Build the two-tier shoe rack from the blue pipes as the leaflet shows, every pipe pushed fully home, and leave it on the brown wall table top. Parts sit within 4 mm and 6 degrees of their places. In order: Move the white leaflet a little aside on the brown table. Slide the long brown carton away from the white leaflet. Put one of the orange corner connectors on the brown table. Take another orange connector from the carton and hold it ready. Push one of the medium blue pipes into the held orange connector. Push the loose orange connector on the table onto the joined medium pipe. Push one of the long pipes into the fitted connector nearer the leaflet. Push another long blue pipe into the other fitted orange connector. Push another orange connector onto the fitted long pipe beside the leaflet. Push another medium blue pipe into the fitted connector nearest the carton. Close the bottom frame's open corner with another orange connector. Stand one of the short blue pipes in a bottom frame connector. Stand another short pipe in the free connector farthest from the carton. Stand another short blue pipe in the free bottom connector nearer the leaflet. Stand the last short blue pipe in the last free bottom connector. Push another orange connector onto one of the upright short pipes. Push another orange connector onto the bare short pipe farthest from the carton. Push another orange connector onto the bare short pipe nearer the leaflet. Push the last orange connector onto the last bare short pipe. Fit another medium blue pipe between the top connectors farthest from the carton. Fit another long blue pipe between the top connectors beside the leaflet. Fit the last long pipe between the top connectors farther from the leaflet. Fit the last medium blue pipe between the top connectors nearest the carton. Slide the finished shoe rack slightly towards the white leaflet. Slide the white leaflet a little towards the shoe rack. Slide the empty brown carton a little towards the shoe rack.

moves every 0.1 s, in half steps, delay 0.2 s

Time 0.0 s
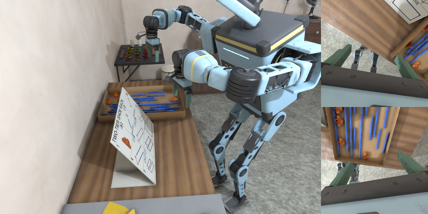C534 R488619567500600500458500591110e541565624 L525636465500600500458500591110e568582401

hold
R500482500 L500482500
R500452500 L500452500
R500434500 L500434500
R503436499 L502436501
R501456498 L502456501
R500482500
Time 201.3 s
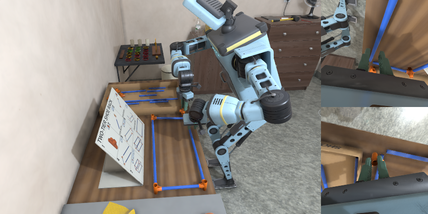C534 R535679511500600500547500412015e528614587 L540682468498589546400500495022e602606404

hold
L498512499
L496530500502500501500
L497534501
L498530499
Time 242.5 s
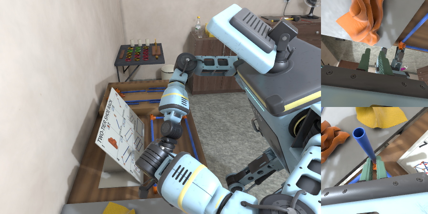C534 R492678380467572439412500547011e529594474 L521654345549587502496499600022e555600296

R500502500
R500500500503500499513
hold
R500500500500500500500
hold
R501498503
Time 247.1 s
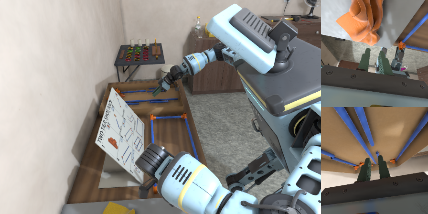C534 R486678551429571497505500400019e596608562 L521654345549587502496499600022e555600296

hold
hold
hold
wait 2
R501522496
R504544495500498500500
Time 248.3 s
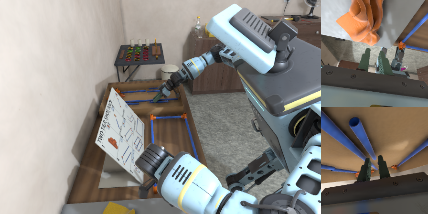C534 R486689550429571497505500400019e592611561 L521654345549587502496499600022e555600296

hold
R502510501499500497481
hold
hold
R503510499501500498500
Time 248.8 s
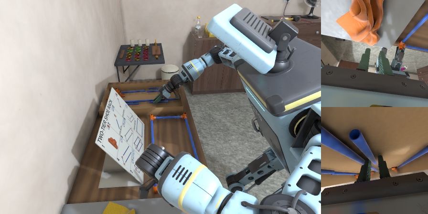C534 R486691550429570496505500400017e591612560 L521654345549587502496499600022e555600296

hold
hold
R503486499
R503464499
R498444499
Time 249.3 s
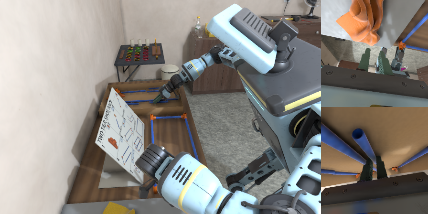C534 R486691550429570497505500400011e591611561 L521654345549587502496499600022e555601296

R501442498
R500438500
R501434496498500499500
R512436470491502495500
R523444440487504490500
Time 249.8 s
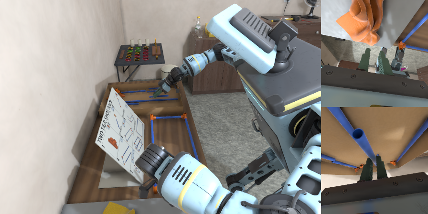C534 R487676550429571497505500400011e597607562 L521654345549587502496499600022e555600296

R532466418482504485500
R536488407479506483500
R539500399477506482500
R542504398476506480500
R541504400476508478500
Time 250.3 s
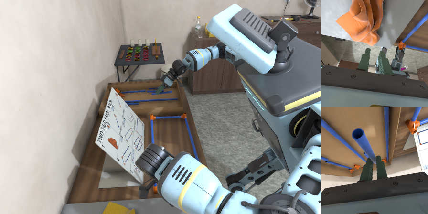C534 R494666531438577488499484401011e599605563 L521654345550587502496499600022e555600296

R541502400478508479500e475500497
R541502400480506479500e471496497
R541502400479506481500 L500500500
R541502400478508479500
R541502400479508477500
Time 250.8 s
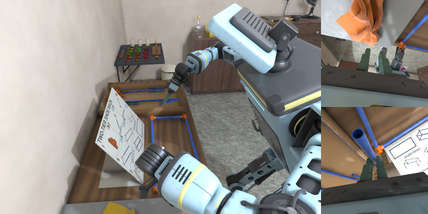C534 R506666503452584475487466407011e593605561 L521654345550587502496499600022e555601296

R541500400481508478500
R541500400481508478500
R541500400481508478500e444504478
R541500400481508478500e440502472
R541500400483508478500
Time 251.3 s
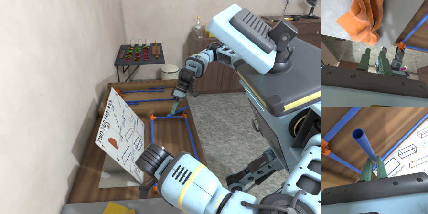C534 R517666475468587463471453416011e579607557 L521654345549587502496499600022e555601296

R543500401483508478500
R543500401482508476500
R541498400482508476500e435516451
R541498400483508476500e435514447
R541498400486508475500e436520443
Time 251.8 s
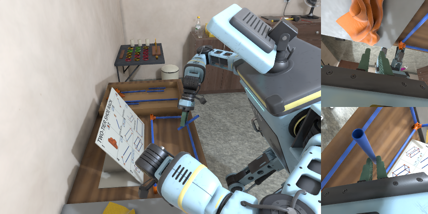C534 R529666448483585450454448428011e562611546 L521654345550587502496499600022e555600296

R543498401484508475500e442526439
R542498403484506475500e447530437
R542498403486506475500e451532434
R542498403487508473500e455536427
R540496402487508473500e461538423
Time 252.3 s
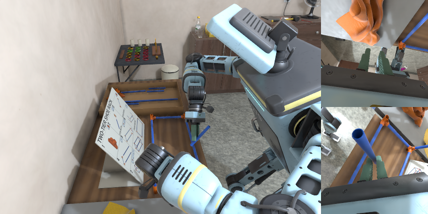C534 R540666420499579439437452439011e545618529 L521654345550587502496499600022e555601296

R540496402486506475500e468540421
R539498404486506475500e475540422
R538502412488506476500e483540427
R525518441493504484500
R511532472497502492500
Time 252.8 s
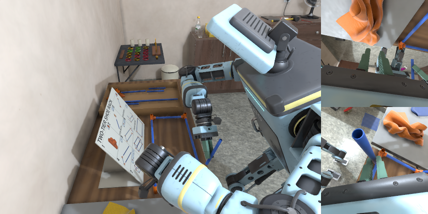C534 R552665393513570430422463449011e537628507 L521654345550587502496499600022e555600296

R505524493
hold
R500500500
hold
R496502499
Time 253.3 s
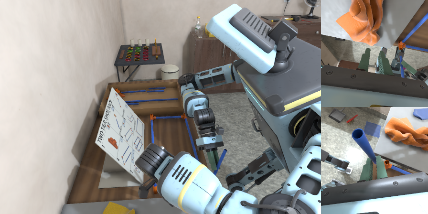C534 R554669387516567428420466451011e538633504 L521654345550587502496499600022e555600296

R481504488
R466506476
R459506473
R463506475e490490477
R478504485e492492486
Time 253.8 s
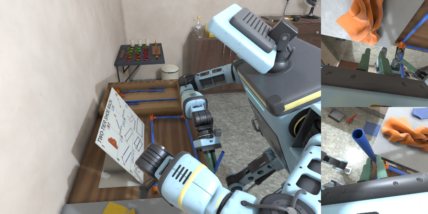C534 R549671384516567428420466451011e536633500 L521654345549587502496499600022e555600296

hold
R497500501
hold
hold
R501506503
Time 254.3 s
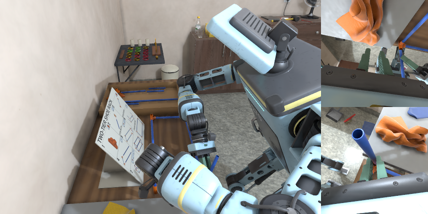C534 R545671381516567428420466451011e535632498 L521654345549587502496499600022e555600296

R500510504
R501510503
R500508500
R500508500
R500506500
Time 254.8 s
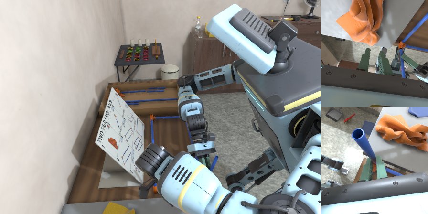C534 R545673382516567428420466451011e536633499 L521654345549587502496499600022e555600296

R502504501
hold
R504502501
R502502501501500498500
R498500499508500490500
